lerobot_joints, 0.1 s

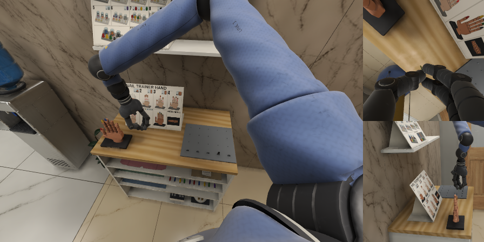R joints 113 16 -122 104 -73 18 -110, 715 -80 185, -7 -21 -98, 21 -96 19, 0, tips 0 -7 176, 15 7 178, -15 7 177. Torso joints 744. Head -26 43. Camera 132 -40 744, 65 -31 -69, -43 -90 0
{"j1.pos": 113.2, "j2.pos": 16.2, "j3.pos": -122.2, "j4.pos": 104.0, "j5.pos": -73.5, "j6.pos": 17.9, "j7.pos": -109.7, "grip.pos": 0, "thumb_x.pos": 0.0, "thumb_y.pos": -6.7, "thumb_z.pos": 175.8, "index_x.pos": 15.2, "index_y.pos": 7.1, "index_z.pos": 177.9, "middle_x.pos": -15.2, "middle_y.pos": 6.5, "middle_z.pos": 176.7, "t1.pos": 744.0, "pan.pos": -25.8, "tilt.pos": 43.3}

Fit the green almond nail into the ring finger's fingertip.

{"j1.pos": 115.0, "j2.pos": 10.8, "j3.pos": -123.9, "j4.pos": 98.3, "j5.pos": -71.5, "j6.pos": 22.2, "j7.pos": -110.5, "grip.pos": 0, "thumb_x.pos": 0.0, "thumb_y.pos": -1.8, "thumb_z.pos": 173.7, "index_x.pos": 15.2, "index_y.pos": 1.9, "index_z.pos": 175.5, "middle_x.pos": -15.2, "middle_y.pos": 3.5, "middle_z.pos": 175.2, "t1.pos": 744.4, "pan.pos": -25.6, "tilt.pos": 43.3}
